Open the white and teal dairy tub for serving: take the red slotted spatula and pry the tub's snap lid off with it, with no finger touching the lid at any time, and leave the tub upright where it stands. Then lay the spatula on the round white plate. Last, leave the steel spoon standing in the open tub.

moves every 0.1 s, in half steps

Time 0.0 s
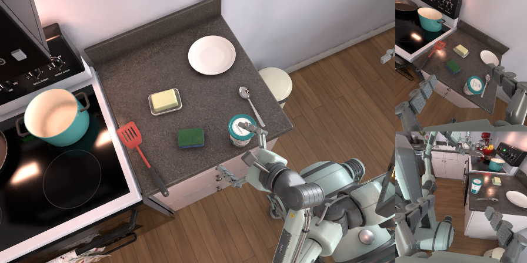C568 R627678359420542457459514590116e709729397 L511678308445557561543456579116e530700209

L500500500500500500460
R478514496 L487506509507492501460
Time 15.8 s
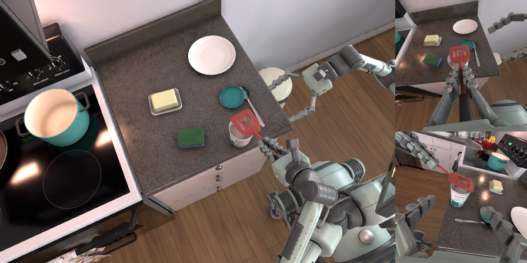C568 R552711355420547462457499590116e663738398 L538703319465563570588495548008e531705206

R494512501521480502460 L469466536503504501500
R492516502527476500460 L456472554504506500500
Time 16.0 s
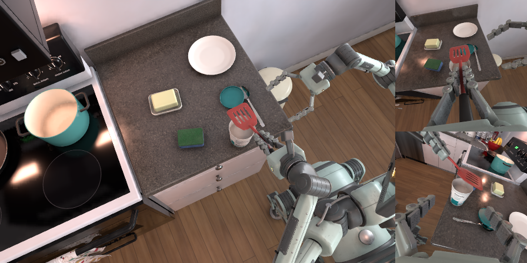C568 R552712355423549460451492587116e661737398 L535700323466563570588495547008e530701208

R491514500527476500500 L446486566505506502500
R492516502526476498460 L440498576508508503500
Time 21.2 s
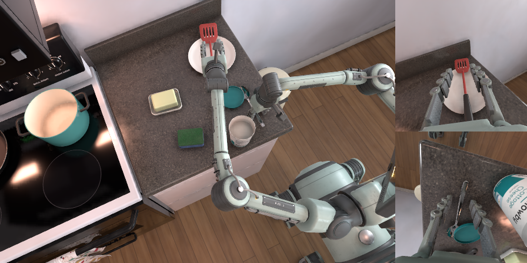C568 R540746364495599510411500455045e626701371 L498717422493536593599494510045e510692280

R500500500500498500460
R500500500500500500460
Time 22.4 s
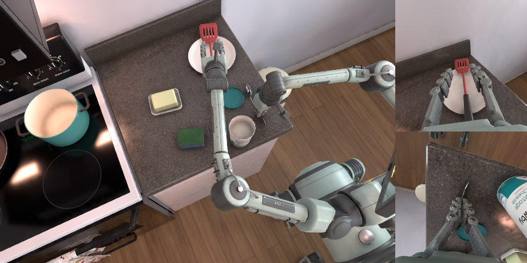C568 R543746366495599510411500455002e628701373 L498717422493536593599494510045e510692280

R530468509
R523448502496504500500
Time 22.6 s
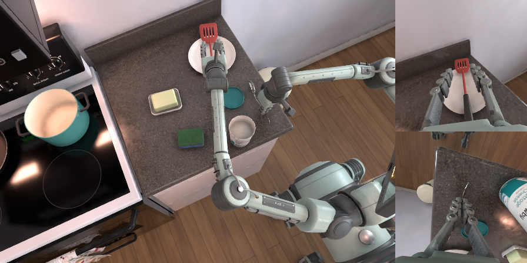C568 R547741366495599509411499455002e631699375 L498717422493536593599494510045e510692280

R515430490487508502500
R507420478479512504500
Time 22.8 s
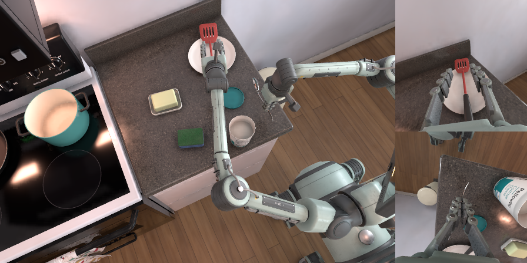C568 R548733365494600503409495459002e632697374 L498717422493536593599494510045e510692280

R502418470473514505500e503464480
R499420467469516505500e503460476
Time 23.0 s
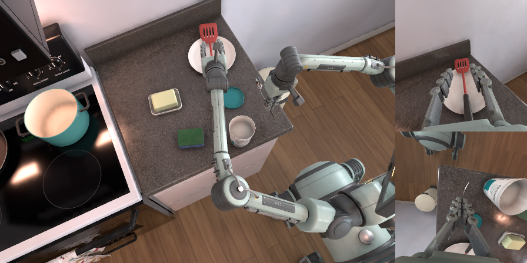C568 R548724361492599492407490465002e633693372 L498717422493536593599494510045e510692280

R496422466467518506500e499474480
R493428465467518506500
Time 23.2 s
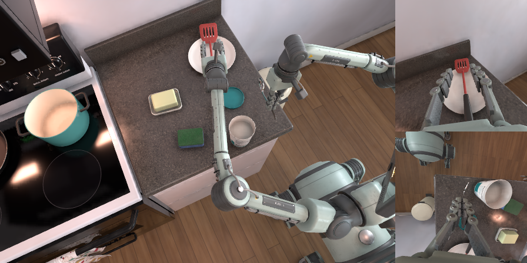C568 R548715357489597480405484474002e633690370 L498717422493536593599494510045e510692280

R492434466468516508500
R490438467468516508500
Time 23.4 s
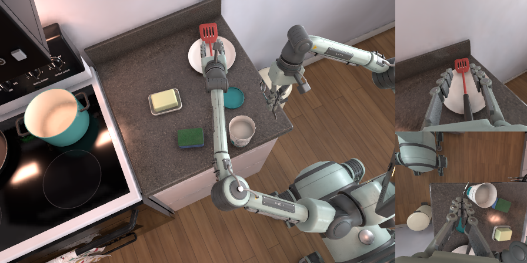C568 R546708354484594469404478482002e632689368 L498717422493536593599494510045e510692280

R488442468467518506500
R485446467467518506500
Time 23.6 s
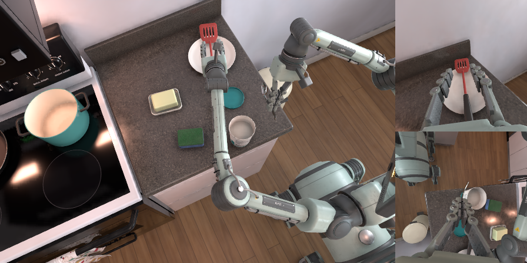C568 R545701350480589458404475492002e631689367 L498717422493536593599494510045e510692280

R484452468467518506500
R482456469468518508500
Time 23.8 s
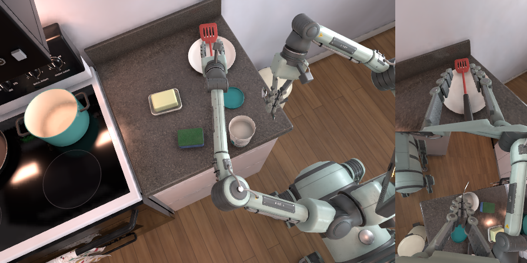C568 R543696346475582449404472502002e631689367 L498717422493536593599494510045e510692280

R480460470468518508500
R478464471465518507500
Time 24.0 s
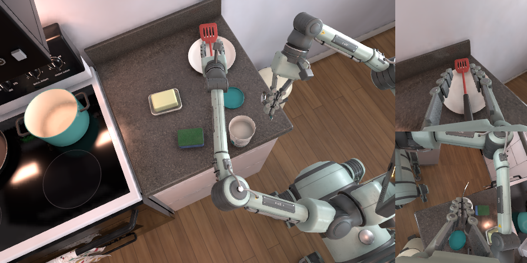C568 R541692343469575441405470512002e631690369 L498717422493536593599494510045e510692280

R476470472465516507500
R474474471468516508500
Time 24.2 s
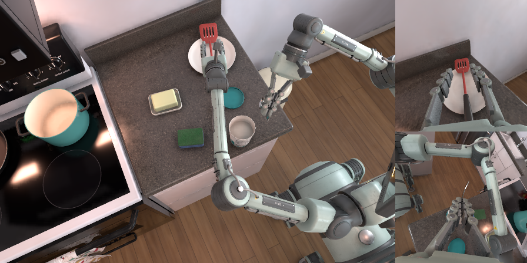C568 R538688340463566434407470522002e632692371 L498717422493536593599494510045e510692280

R472478472467518506500
R470482473467518506500
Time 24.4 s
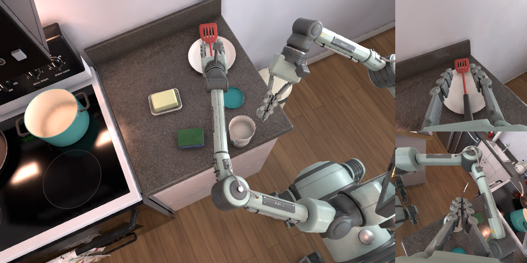C568 R536687337459559430409471530002e633695374 L498717422493536593599494510045e510692280

R468488474468518508500
R467492474468518508500
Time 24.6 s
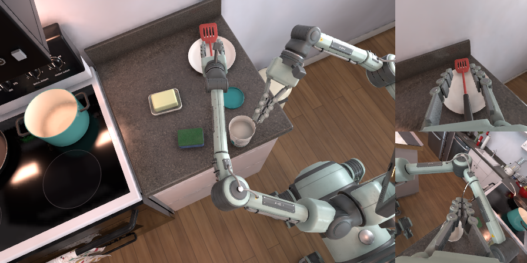C568 R531685333451546426413474542002e634699377 L498717422493536593599494510045e510692280

R467496474467518506500
R474498480473512505500e509528518
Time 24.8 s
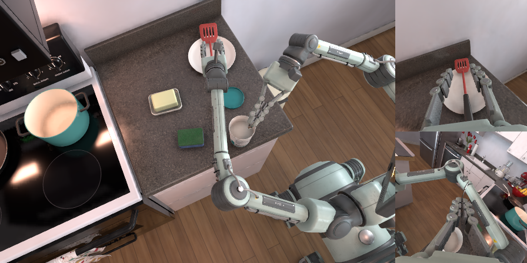C568 R527685330445536424416478550002e634704380 L498717422493536593599494510045e510692280

R489500492488506504500e503514510
R498500501e502504504
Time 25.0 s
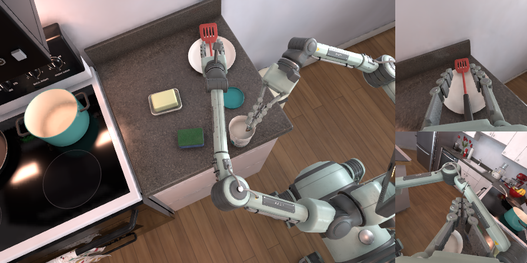C568 R527684330444533424417479552002e635706381 L498717422493536593599494510045e510692280

R500500500e500498500
Re499498498
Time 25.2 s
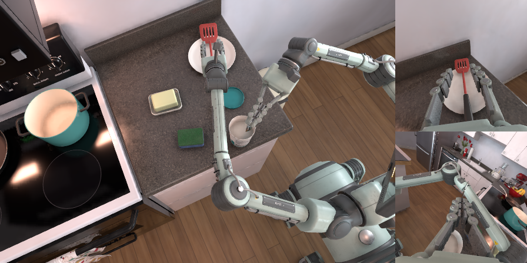C568 R527684330444533424417478552002e635706381 L498717422493536593599494510045e510692280

hold
hold
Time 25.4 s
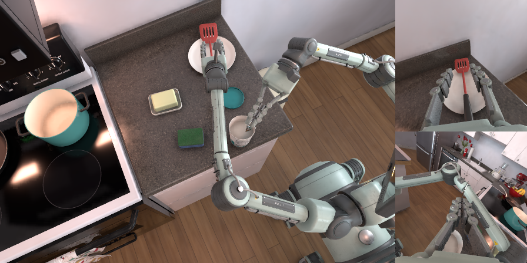C568 R527684330444533424417478552002e635706381 L498717422493536593599494510045e510692280

R494526501 L500498500
R487554502
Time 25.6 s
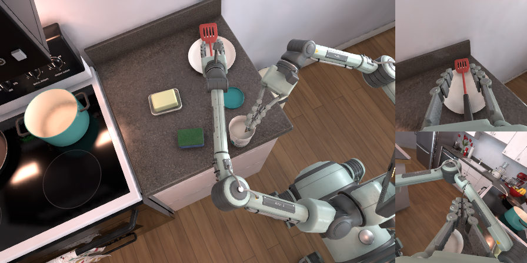C568 R526688330444534424417478552002e635707381 L498717422493536593599495510045e510692280

R488564506
R493562508
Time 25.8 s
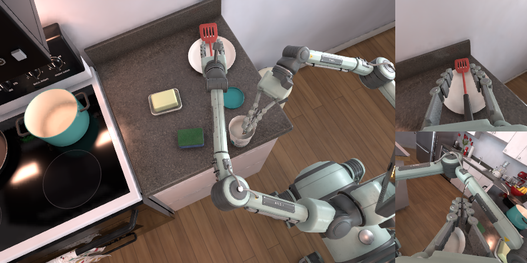C568 R525694330444533424417478552002e635711383 L497717422493536593599494510045e510692280

R496560513
R499560516
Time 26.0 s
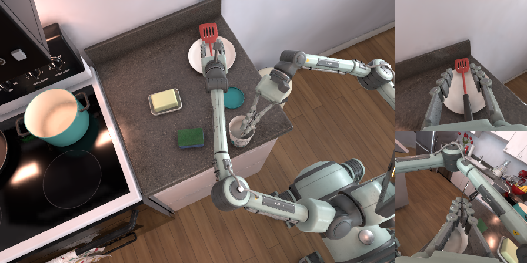C568 R524702332444533424417478552002e636716384 L498717422493536593599494510045e510692280

R500558518
R499556516
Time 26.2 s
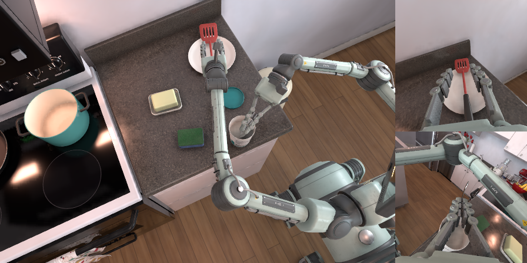C568 R524709334444533424417478552002e637720386 L498717422493536593599494510045e510692280

R500550513
R501540511
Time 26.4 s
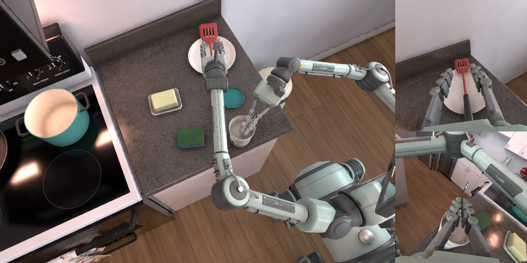C568 R524714336444533424417478552002e637724387 L497717422493536593599494510045e510692280

R500530509
R501522506
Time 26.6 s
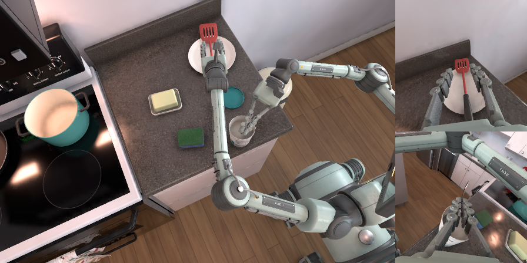C568 R524717336444533424417478552002e638726387 L498717422493536593599494510045e510692280

R502512504
hold
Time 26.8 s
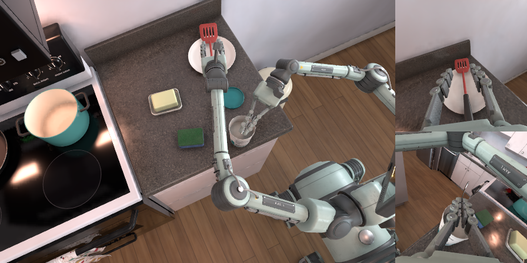C568 R524718337444533424417478552002e638727388 L498717422493536593599494510045e510692280

hold
R498504501
R498504501499500498516
hold
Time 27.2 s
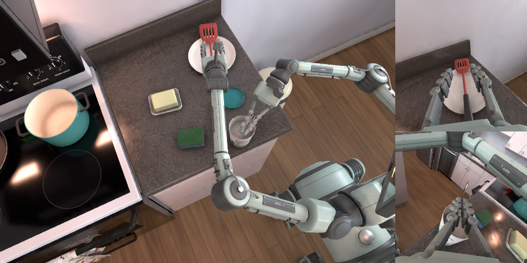C568 R524718337444533424417479552002e638727388 L498717422493536593599494510045e510692280

hold
hold
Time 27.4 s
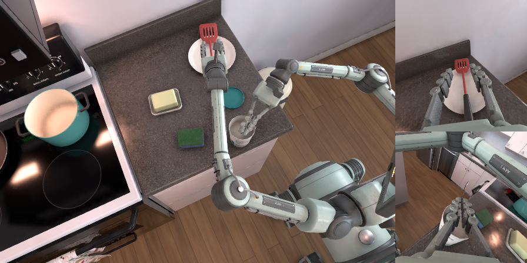C568 R524718337444533424417479552003e638727388 L498717422493536593599494510045e510692280

hold
hold
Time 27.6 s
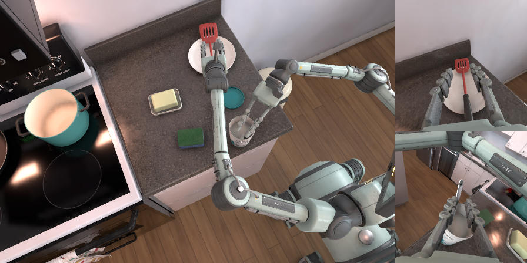C568 R524718337444533424417479552022e638727388 L497717422493536593599494510045e510692280

R504498503
R515490521
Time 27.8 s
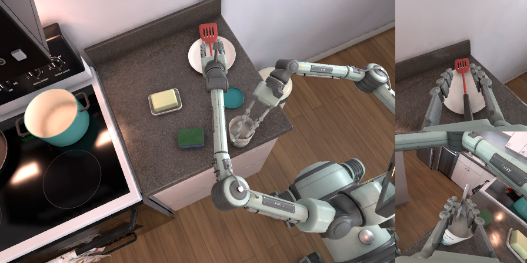C568 R524718337444533424417479552022e638727388 L498717422493536593599494510045e510692280

R530478541e531486516
R537466551
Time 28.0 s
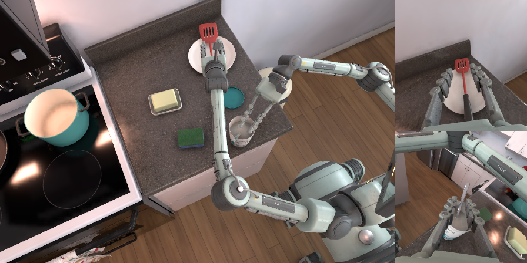C568 R528716341444533424417479552022e641726389 L497717422493536593599494510045e510692280

R539458550
R537446551
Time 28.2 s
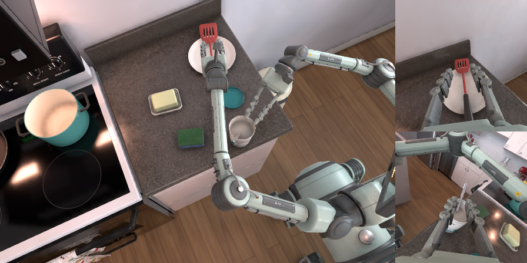C568 R532711347444533424417479552022e645724391 L498717422493536593599494510045e510692280

R535442550
R522460529
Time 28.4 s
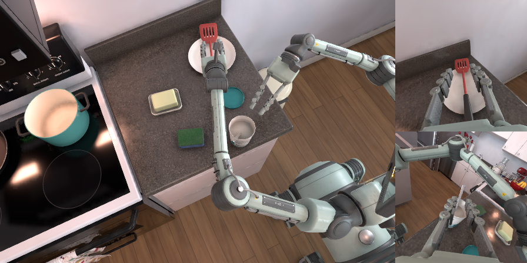C568 R536705353444533424417479552022e647721392 L498717422493536593599494510045e510692280

hold
hold
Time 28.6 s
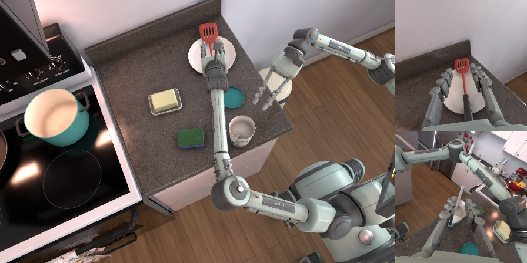C568 R537703354444533424417479552022e647720392 L498717422493536593599494510045e510692280

hold
hold
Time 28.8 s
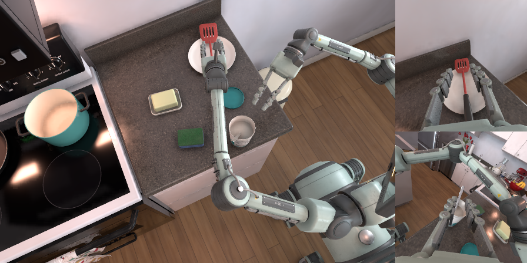C568 R537703354444533424417479552022e647720392 L498717422493536593599494510045e510692280

R500500500
hold
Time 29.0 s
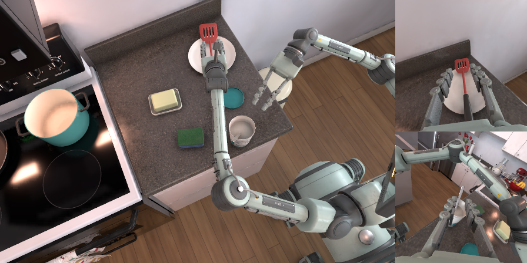C568 R537703354444533424417479552022e647720392 L498717422493536593599494510045e510692280

hold
hold
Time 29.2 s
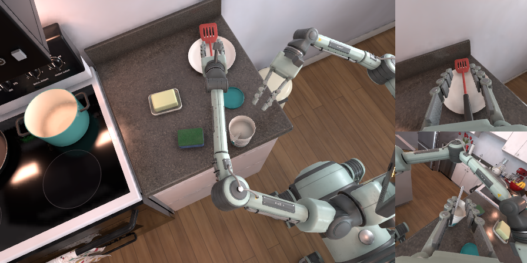C568 R537703354444533424417479552022e647720392 L498717422493536593599494510045e510692280

hold
hold
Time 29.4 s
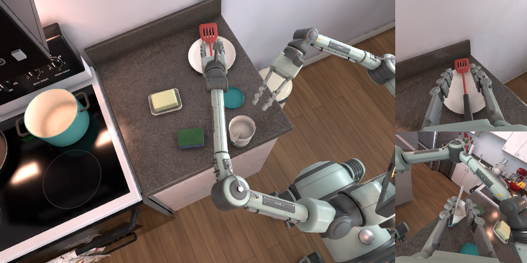C568 R537703354444533424417479552022e647720392 L498717422493536593599494510045e510692280

done
